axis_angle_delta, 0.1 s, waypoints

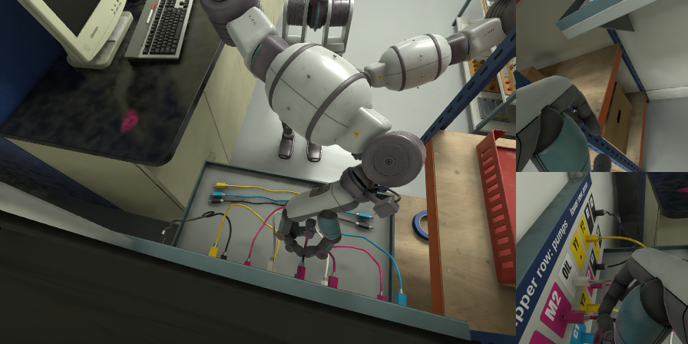R 916 9 1004, 63 1 -78, -21 -96 -19, 0, tips 24 49 134, 28 66 137, 9 56 79. L 454 176 703, 0 0 -100, -88 -48 0, 16, tips 24 -32 133, 25 -84 135, 9 -54 93. Base. Camera 1015 -30 1539, -45 -14 -88, -15 99 -7

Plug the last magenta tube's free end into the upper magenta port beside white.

right position: 1.0 0.0 -0.1; rotation: 0.57 -0.62 0.54 0.1; thumb: 0.2 1.4 -0.8; index: 0.3 -1.3 -0.9; middle: 0.0 0.0 -0.1
left position: 0.1 0.0 0.0; rotation: -0.56 0.69 0.46 0.1; gripper: 1.7; thumb: 0.0 0.0 0.0; index: 0.0 0.0 0.0; middle: 0.0 0.0 0.1
base: 0.0 0.0 0.0
